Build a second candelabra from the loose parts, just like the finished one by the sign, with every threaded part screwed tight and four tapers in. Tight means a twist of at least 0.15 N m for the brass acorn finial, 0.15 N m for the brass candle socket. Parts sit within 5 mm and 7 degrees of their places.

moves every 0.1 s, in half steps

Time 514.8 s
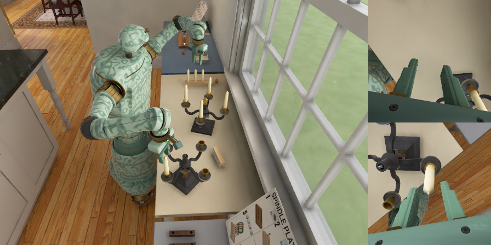C543 R482688399505600505455507411034e415660413 L524691593500600500585500448036e492651658

R494420521497482501500 L528560594502428501500
R493430545497472501500e500448517 L529560593502428501500
R493446568495462502500 L529560593503430499500
R490466586495454502500 L528558594503430499500
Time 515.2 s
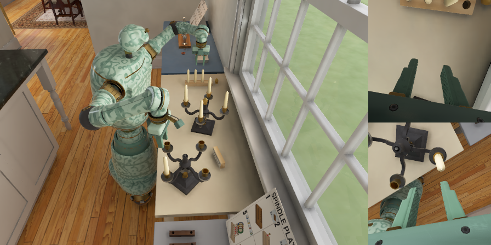C543 R481673408504600504474505404034e415650416 L530704613500600500600500498036e485663668

R490482599497450503500 L530558595503430499500
R489498605497450503500 L528556588500440500500
R490508603497452503500 L527550581501454498500
R490520593499456502500 L520538564503470499500
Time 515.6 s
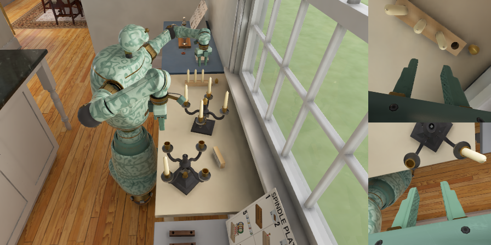C543 R479672429501600501510501401034e415649417 L536716632500600499591500540036e478673674

R491530578499462502500 L512524541503484499500
R494532554501474503500 L508510518
R496526533502486501500 L502502505
R498516516502494501500
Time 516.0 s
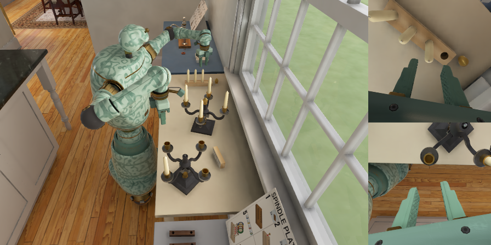C543 R477677441500600500530500405034e417651416 L538719637500600500588500547036e476674675

L500498500500500500500
L500498500
hold
hold
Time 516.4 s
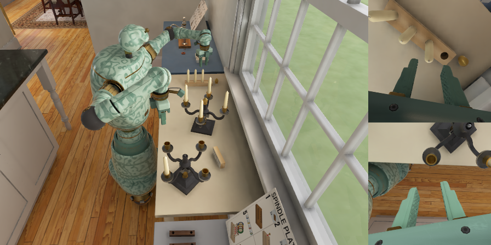C543 R477678442499600500531500405034e417652416 L538719637500600500588500547036e477674675

L498508499
L498518499
L498536499
L498550499
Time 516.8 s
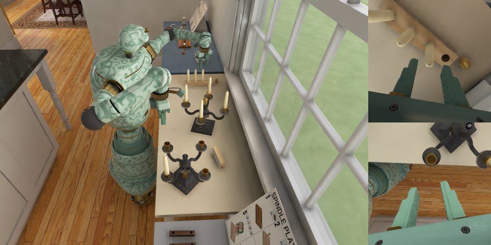C543 R477678442499600500531501405034e417652416 L538725637500600500588500547036e476675675

L497558501
L497560501
L498554499
L500544500
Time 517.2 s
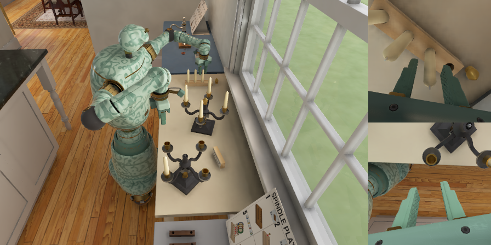C543 R477678442499600500531501405034e417652416 L538737637500600500588500547036e476677675

L500530500
L500518500
hold
hold
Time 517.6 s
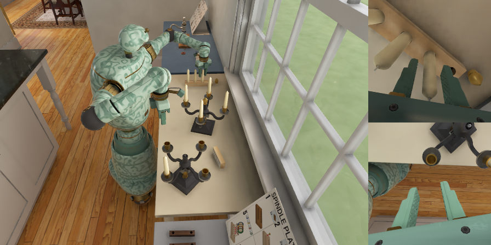C543 R477678442499600500531501405034e417652416 L538740637500600500588500547036e476678675

hold
R502488494 L497500501500500500478
R507472488 L497498501
R511452478 L500490500
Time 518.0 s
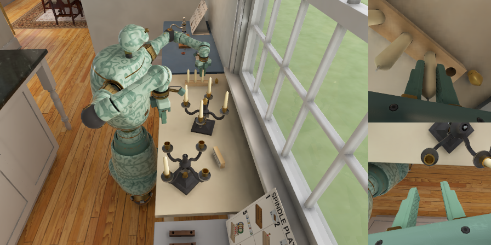C543 R479675440499600501531501405034e417650417 L538740637500600500588500547018e476678675

R515442473 L501476498
R511448476 L498456493
R507464483 L493436484
R504482491 L490418470
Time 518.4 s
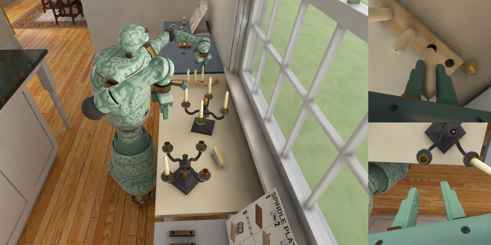C543 R481665436500600501531501405034e419643420 L537729635500600500588500547018e476677675

R501494496 L486410458
L485404449
L482402446
L482402446e526452478
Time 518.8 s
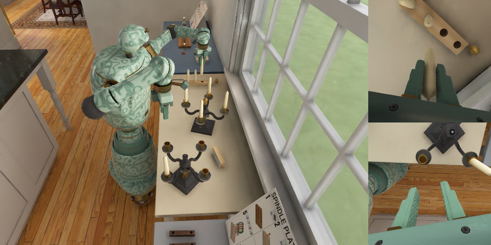C543 R481665436499600501531501405034e419642421 L534709624500600500588499547018e480671673

L483404444
L483402444
L481404443
L483402444
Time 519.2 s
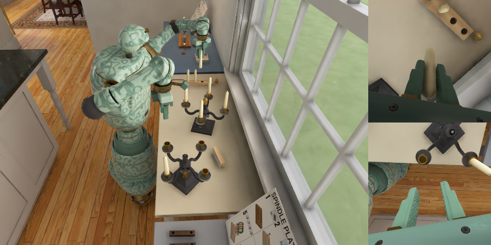C543 R481665436500600501531501405034e419642421 L530689612500600501588500547018e486660667

L482402446
L482404446
L482406446
L483410449
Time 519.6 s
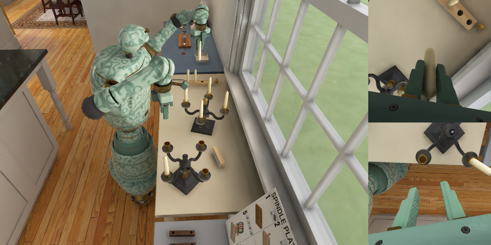C543 R481665436500600501531501405034e419642421 L526669601500600501588500547018e490646657

L484418453
L488440465
L493462480
L497482492
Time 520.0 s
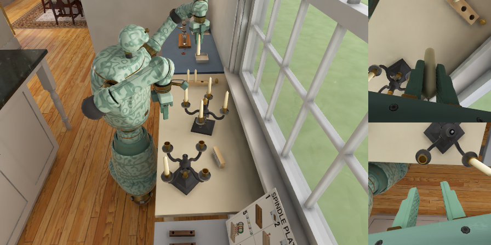C543 R481665436500600501531501405034e419642421 L524657594500600501588500547018e490636649

hold
L500500500
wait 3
L497500501
hold
L499500502
hold
hold
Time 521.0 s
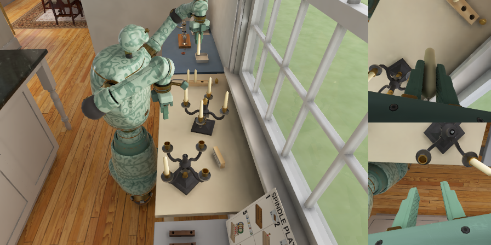C543 R481665436500600501531501405034e419642421 L524657594500600501588500547018e490635649

hold
B501498500
B503492500
B506482500
B509473500
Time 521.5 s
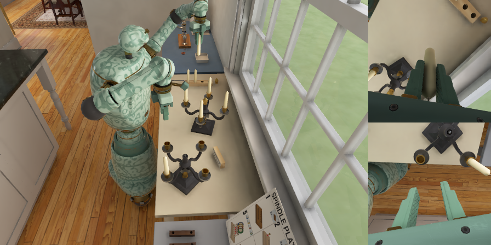C543 R481664433500600500531500405034e419642417 L524657591500600500588500547018e490636645

B512464500
B515456501
B518449501
B519444500
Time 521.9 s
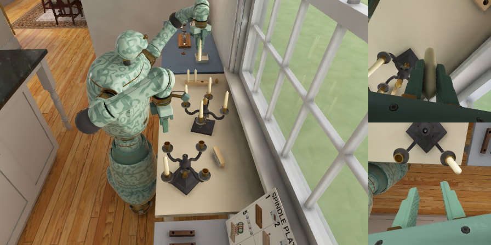C543 R482665413500600501531501405034e420642398 L525657572500600500588500547018e491636626

B521439500
B522436501
B523434501
B522434500
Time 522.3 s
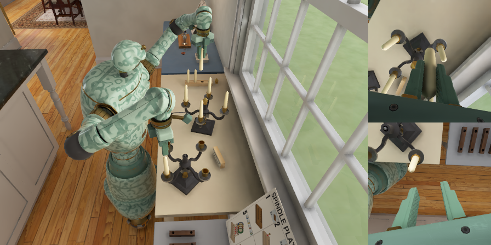C543 R483665384500600501531501405034e421642369 L526657543500600501588500547018e491635598

B522435500
B521438500
B520442500
B518448501
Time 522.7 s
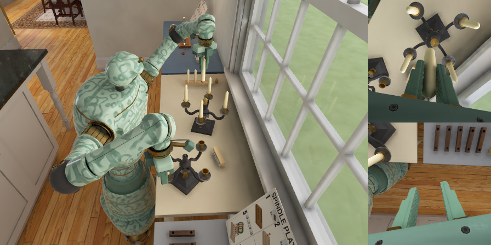C543 R484665356500600501531501405034e422642342 L527657515500600501588500547018e492635570

B516455501
B513462500
B510470500
B507480500
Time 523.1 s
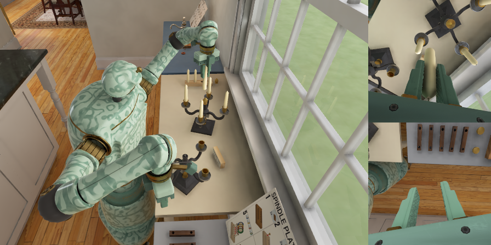C543 R485665339500600501531501405034e423642324 L527657497500600501588500547018e493635553

B504490500
hold
hold
hold
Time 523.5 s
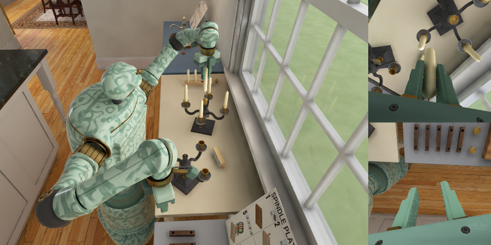C543 R485665337500600501531501405034e423642321 L528657495500600501588500547018e493635550

hold
hold
hold
L498500499
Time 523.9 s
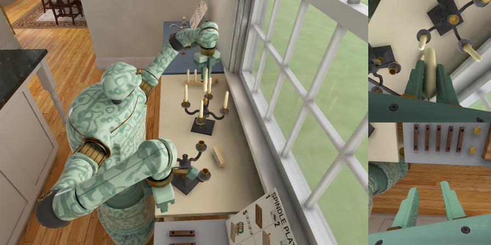C543 R485665336500600501531501405034e423642321 L528657495500600501588500547018e493635550

L498504489
L498510471
L497518447500502500500
L497528426500504500500
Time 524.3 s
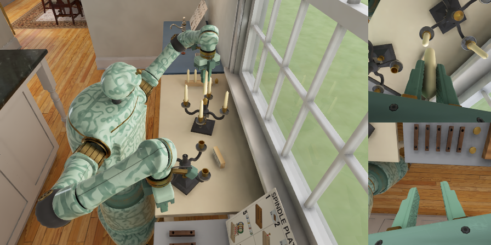C543 R485665336500600501531501405034e423642321 L527660489500600501588500547018e497636547

L497534409500504500500
L498536400499506502500
L495538397499506502500
L495538397500506500500
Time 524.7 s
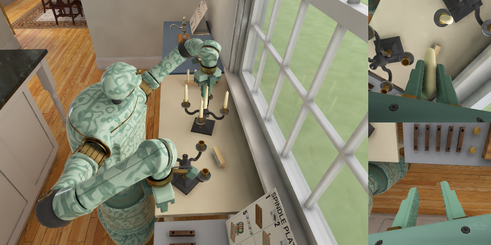C543 R485665336500600501531501405034e423642321 L527667469499600502590500543018e507638533

L495538397500508500500
L497538398497508501500
L497538398497506501500
L497538398500506500500
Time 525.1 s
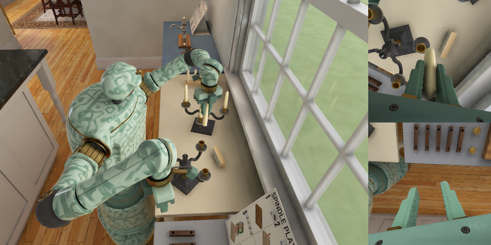C543 R485665336500600501531501405034e423642321 L526676447498600502592501539018e514641515

L495538397500508500500
L495538397498508499500
L497538398498506499500
L499538399500506500500e497530402
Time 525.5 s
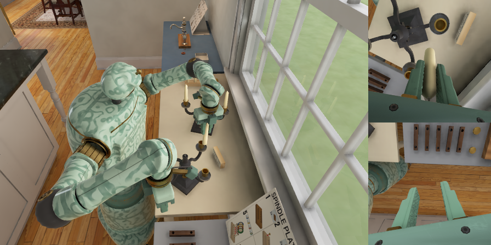C543 R485665336500600501531501405034e423642321 L525684426497600503594502534018e516645494

L498536405e491530407
L496532415498504499500
L497524437
L498514461
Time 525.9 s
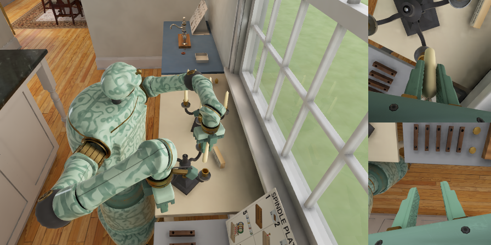C543 R485665336500600501531501405034e423642321 L524691408496600503595502531018e513650477

L501506481
hold
hold
hold
hold
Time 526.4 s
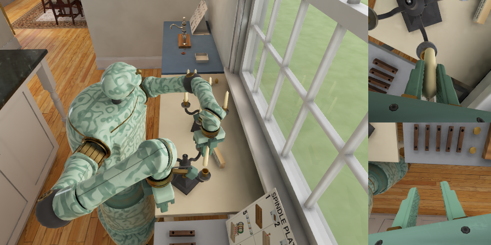C543 R485665336500600501531501405034e423642321 L524692405497600503595502531018e512650474

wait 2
L499500497
L500502496
L500502494
L501502492
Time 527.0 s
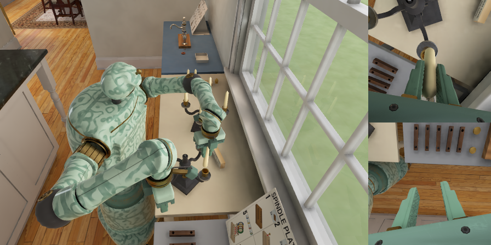C543 R485665336500600501531501405034e423642321 L524692404497600503595502531018e512651473

L501504492
L499504491
L501504492
L501504492
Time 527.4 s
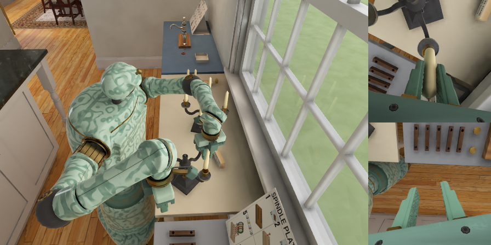C543 R485665336500600501531501405034e423642321 L525693402497600503595502531018e511651471

L501504492
L498504493
L498506495
L499508497
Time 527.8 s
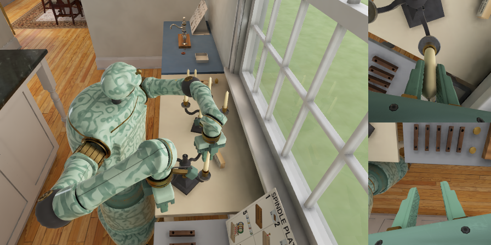C543 R485665336500600501531501405034e423642321 L525695401497600503595502531018e511652469

L500508500
L499510502
L499510502
L500510500502500501500
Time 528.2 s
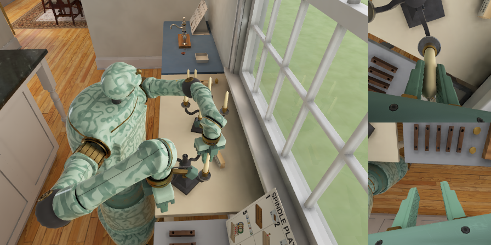C543 R485665336500600501531501405034e423642321 L525697401497600503595502531018e511654470

L500508500503500503500
L497510501503500503500
L497510501503500503500
L499510502503500503500
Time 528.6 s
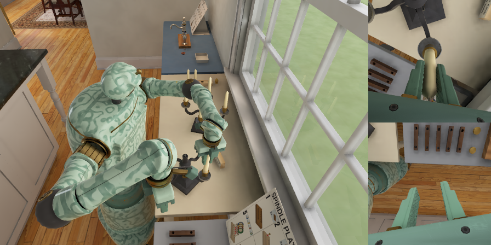C543 R485665336500600501531501405034e423642321 L525699401495600505595504531018e511655468

L499510502503500503500
L497510501
L497510501502500501500
L497508501
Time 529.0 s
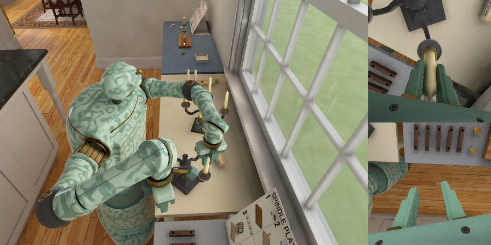C543 R485665336500600501531501405034e423642321 L525702401493600506595504531018e511656467

L497508501
hold
L499504502
hold
L499498502
